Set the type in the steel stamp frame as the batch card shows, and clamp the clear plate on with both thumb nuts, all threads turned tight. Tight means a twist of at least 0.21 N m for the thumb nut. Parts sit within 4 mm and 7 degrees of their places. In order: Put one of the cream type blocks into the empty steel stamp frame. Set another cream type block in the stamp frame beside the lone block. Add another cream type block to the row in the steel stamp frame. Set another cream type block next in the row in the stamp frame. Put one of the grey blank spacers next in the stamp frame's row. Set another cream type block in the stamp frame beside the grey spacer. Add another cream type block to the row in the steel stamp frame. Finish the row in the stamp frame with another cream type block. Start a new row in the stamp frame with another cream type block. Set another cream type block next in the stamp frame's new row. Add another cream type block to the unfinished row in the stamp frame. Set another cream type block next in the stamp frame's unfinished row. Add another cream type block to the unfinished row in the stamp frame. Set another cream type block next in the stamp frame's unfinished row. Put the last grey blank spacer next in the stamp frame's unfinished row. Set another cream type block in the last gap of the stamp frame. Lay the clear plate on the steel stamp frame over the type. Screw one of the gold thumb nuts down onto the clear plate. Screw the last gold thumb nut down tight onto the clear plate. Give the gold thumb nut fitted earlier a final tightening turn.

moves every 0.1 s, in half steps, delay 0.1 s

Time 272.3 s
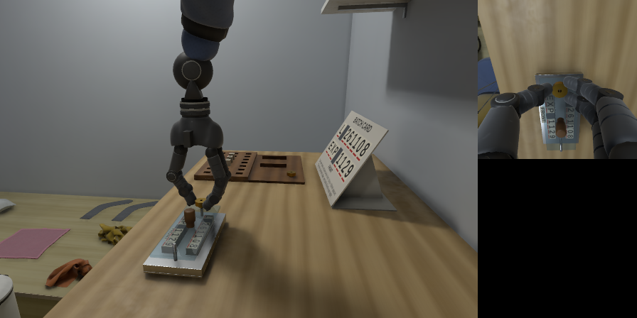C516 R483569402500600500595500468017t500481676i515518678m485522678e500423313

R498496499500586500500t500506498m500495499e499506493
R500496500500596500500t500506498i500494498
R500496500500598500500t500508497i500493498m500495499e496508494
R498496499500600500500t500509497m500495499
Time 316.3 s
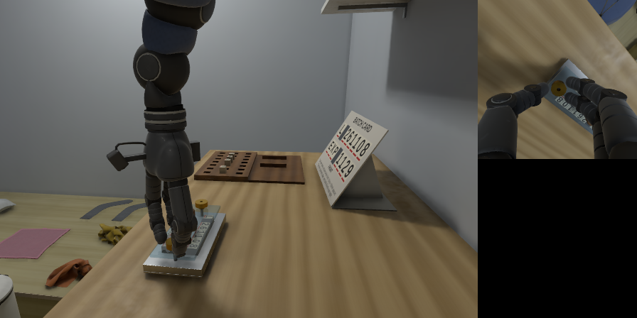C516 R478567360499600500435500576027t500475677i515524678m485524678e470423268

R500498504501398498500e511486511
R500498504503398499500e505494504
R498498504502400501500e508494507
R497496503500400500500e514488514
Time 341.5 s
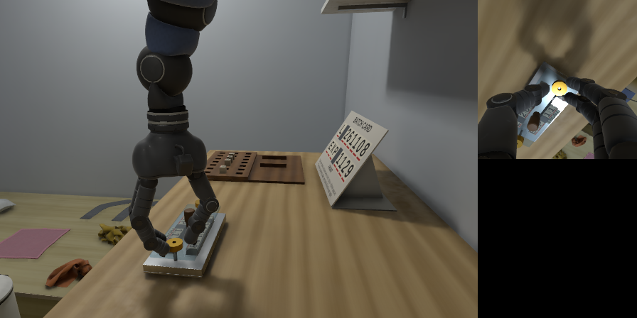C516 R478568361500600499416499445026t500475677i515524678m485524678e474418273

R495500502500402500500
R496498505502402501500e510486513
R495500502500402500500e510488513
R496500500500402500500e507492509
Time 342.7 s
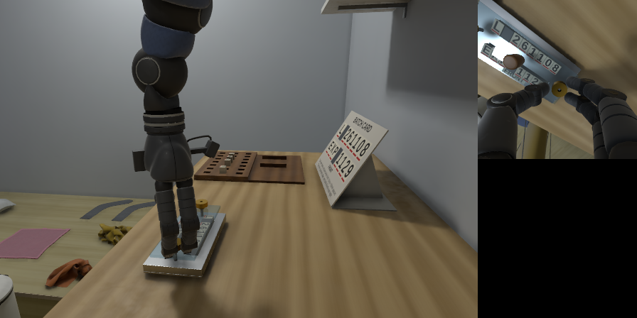C516 R477569361500600500541499409026t500475677i515524678m485524678e478412278

R499498502502502501500
Rt500506500i500495500m500495500
R497498501500502500500t500501500i500499500m500499500
R497498501t500508497i500494498m500493498
R499498502500504500500t500516493i500488495m500487495
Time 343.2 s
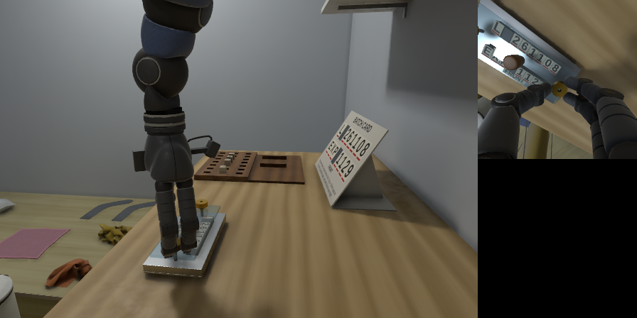C516 R477569361500600500540500408020t500479677i515521679m485521679e478412277

R499498502500516500500t500521490i500484493m500483493
R499498502500534500500t500520491i500485494e499506497
R499496502498562499500t500520491i500485495m500483494e495516491
R500496500498586499500
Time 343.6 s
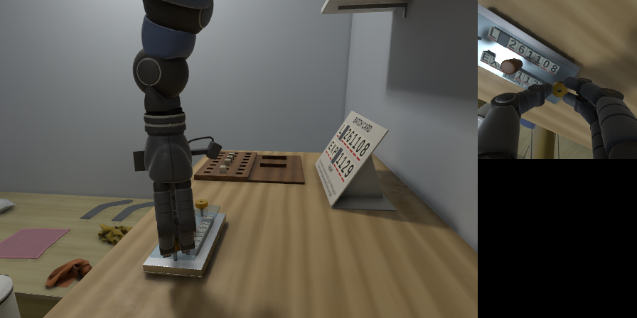C516 R477569361500600500523500403016t500481676i515519677m485520678e477413277

R500496500500596500500e493518491
R500496500500598500500e489518485
R500496500500600500500e490522487
R500496500498600499500e493522491
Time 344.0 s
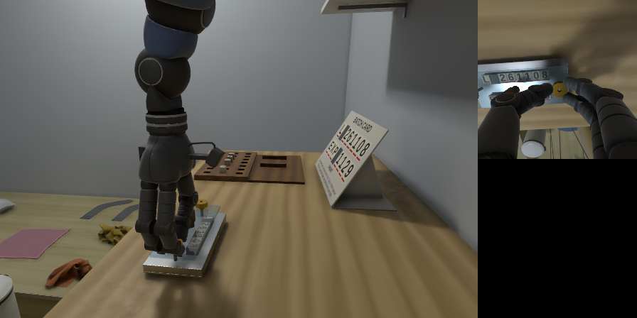C516 R478569361500600500455500411016t500481676i515519678m485520678e475417274

R500496500498590499500
R497496501500576500500
R497496501500562500500e491516490
R497496501500552500500
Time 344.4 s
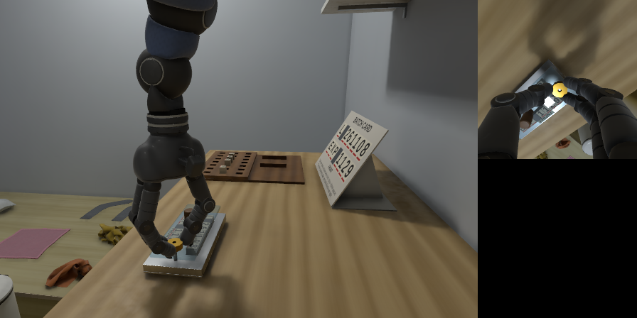C516 R478569360500600500412499453016t500481676i515519678m485520678e474419272

R497496501500548500500
R497496501500548500500e496512494
R497496501500548500500
R497496501500548500500
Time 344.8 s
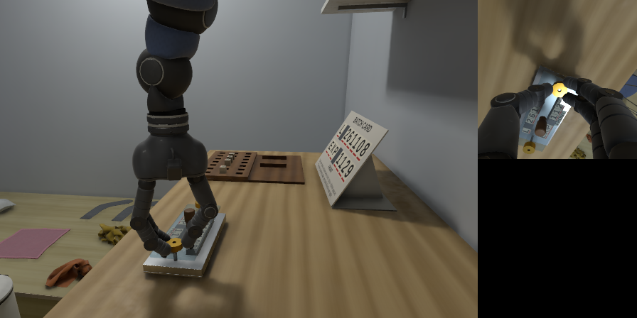C516 R478569360499600500401499488016t500481676i515519678m485520678e472422270

R497496501498546499500e497514497
R497496501498546499500
R497496501500548500500
R497496501500548500500e495512491
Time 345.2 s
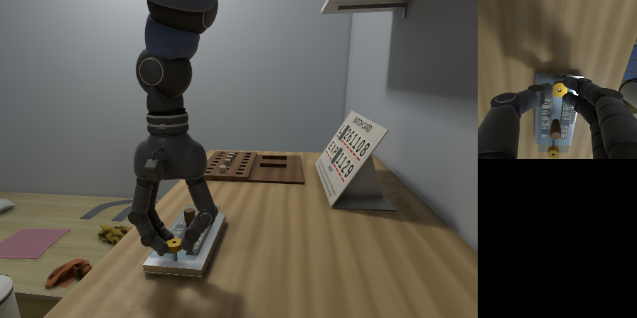C516 R478569360499600500402500522016t500481676i515519678m485520678e471423269

R497496503500548500500
R497496503500546500500
R497496501498546499500e499510497
R497496501498548499500
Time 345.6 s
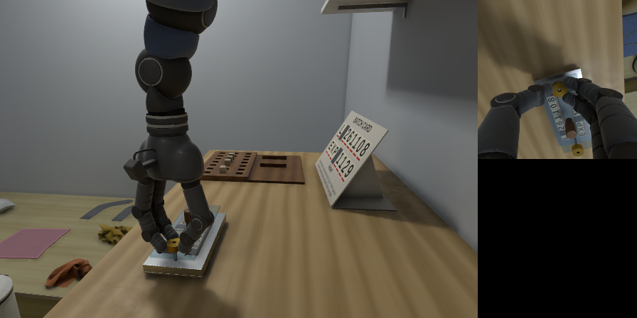C516 R478569359499600500416499554016t500481676i515519678m485520678e469425268

R497496503500548500500e494512493
R497496503500546500500
R497496503500546500500e495512496
R498496504498548499500
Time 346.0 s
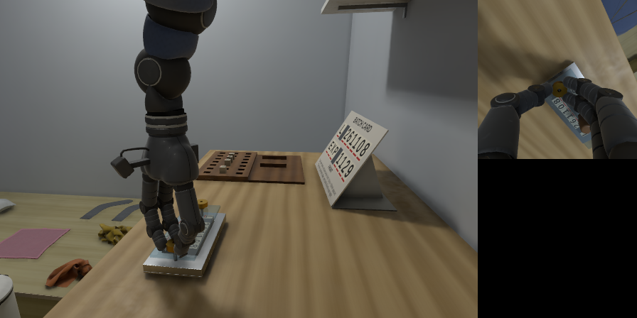C516 R478569359499600500439500579016t500481676i515518678m485520678e468427266

R498496504498548499500e496516494
R498496504500546500500
R499496502500548500500
R497496501500548500500e494512498
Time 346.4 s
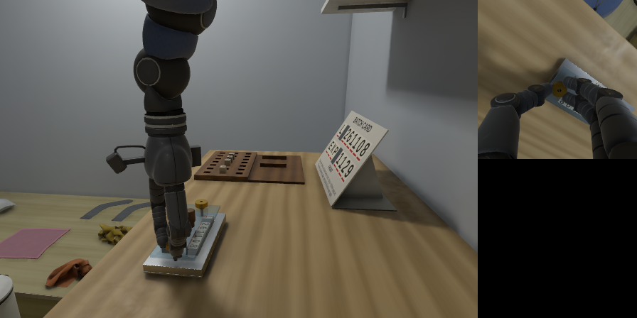C516 R477569359499600500470500595016t500481676i515518678m485520678e467429265

R498496504498548499500
R498496504498548499500e497516497
R498496504500548500500
R498496504500546500500
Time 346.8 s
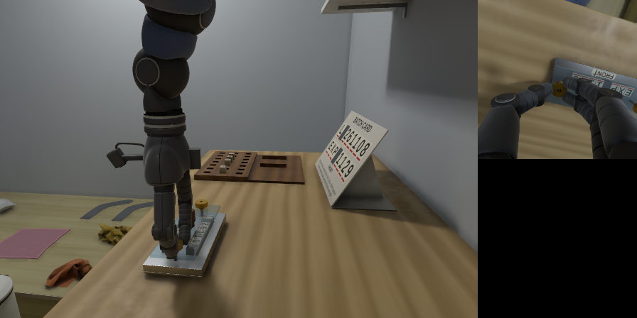C516 R477569359499600500505500600015t500481676i515518678m485520678e465432264

R499496502498546499500e496514494
R499496502498548499500
R499496502500548500500
R499496502500548500500e495508496
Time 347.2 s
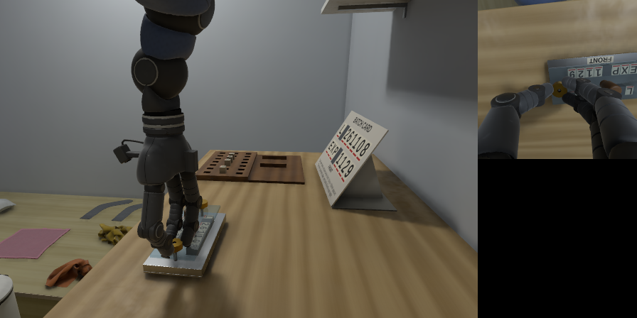C516 R477569359499600500538500592014t500482676i515517677m485519678e464433263

R499496502500540500500
R499496502498528499500
R499496502498520499500e499510497
R499496502500516500500
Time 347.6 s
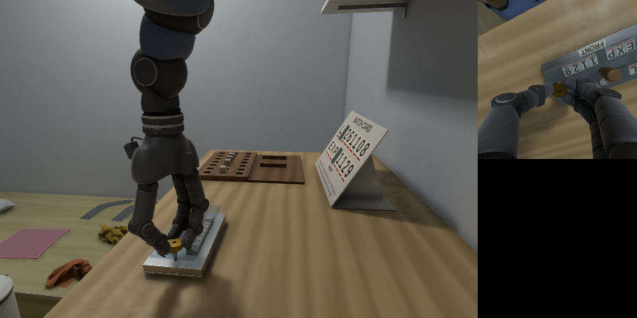C516 R476569359499600500560500580013t500482676i515516677m485519678e464435263

R500496500500516500500
R500496500500516500500t500518492i500489495m500483493
R500496500500516500500
R499498502500496500500
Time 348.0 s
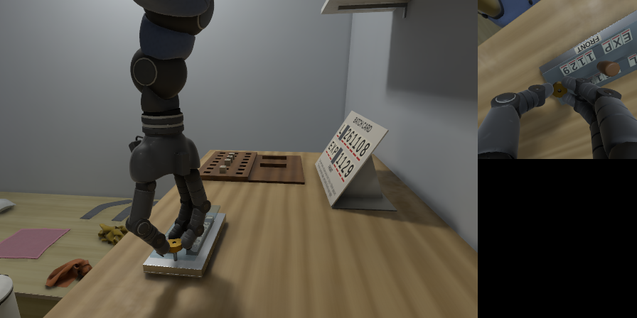C516 R476569360499600500569500572013t500482676i515516677m485519678e463436262

hold
hold
hold
hold
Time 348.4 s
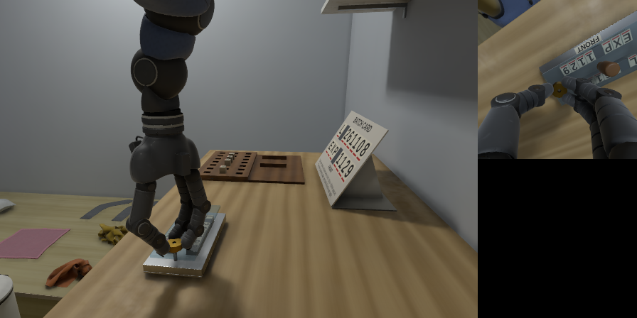C516 R476569360499600500567500575013t500482676i515516677m485519678e464435263

R497496501500506500500
R497496501500514500500e496508498
R497498501500526500500
R498498504500538500500e494516498
R498496504498544499500
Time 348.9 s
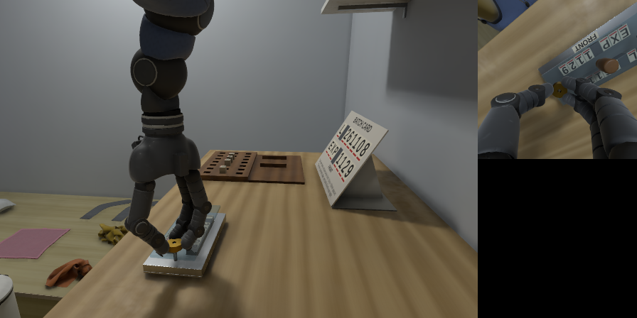C516 R476569360499600501576500565013t500482676i515516677m485520678e463437262

R498496504498544499500
R499498502500536500500e494512498
R499496502500526500500
R499496502500514500500i500491497m500482493
